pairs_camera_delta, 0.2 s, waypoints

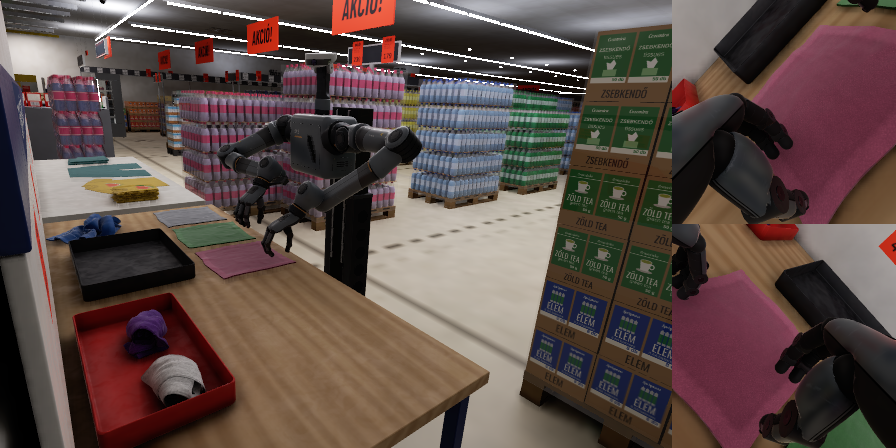R -314 -8 1481, -4 95 30, -60 22 -77, 45, tips 17 16 124, 26 77 125, 6 78 125, -15 78 121. L -198 88 1352, -3 96 29, 92 -9 39, 46, tips 17 -16 124, 26 -78 125, 6 -78 125, -15 -78 121. Base. Camera 537, 4 -96 -29

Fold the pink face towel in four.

R: position x=+0 y=+0 z=+0 grip=-1 thumb thumb_x=+0 thumb_y=+0 thumb_z=+0 index index_x=+0 index_y=+0 index_z=+0 middle middle_x=+0 middle_y=+1 middle_z=+0 ring ring_x=+0 ring_y=+0 ring_z=+0 | L: position x=-2 y=+1 z=+4 rotation rx=+0.2 ry=+0.2 rz=+0.3 grip=-1 thumb thumb_x=+0 thumb_y=+0 thumb_z=+0 index index_x=+0 index_y=+0 index_z=+0 middle middle_x=+0 middle_y=+0 middle_z=+0 ring ring_x=+0 ring_y=+0 ring_z=+0 | base forward=+0 left=+0 turn_left=+0.0
